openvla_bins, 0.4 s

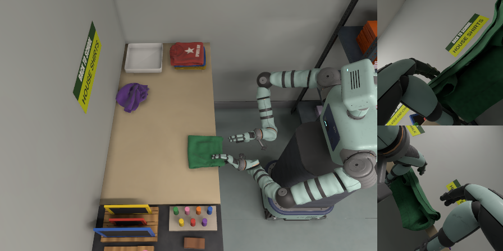R 250 85 1496, -84 29 46, -52 -18 -84, 81, tips 12 -10 103, 18 89 104, 3 89 105. L 142 185 1425, -94 17 28, 33 54 77, 81, tips 13 10 103, 17 -89 104, 3 -90 105. Base. Camera 2129, -1 -52 -86

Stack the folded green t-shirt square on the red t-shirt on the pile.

128 128 128 128 128 128 255 128 128 128 128 128 128 128 128 128 134 124 120 124 136 125 255 128 128 128 128 128 128 128 128 128 128 128 128
